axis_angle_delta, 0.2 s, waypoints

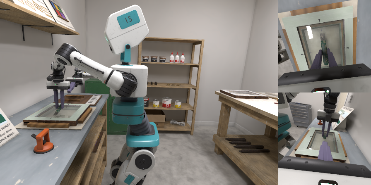R 497 -190 140, -3 92 -40, 100 4 0, 0. L 493 -16 73, 0 0 -100, 100 3 0, 22. Base. Camera -1 1031 412, -2 -98 -21, -100 1 4

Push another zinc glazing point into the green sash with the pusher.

left position: -0.1 0.3 -0.4; gripper: 0.0
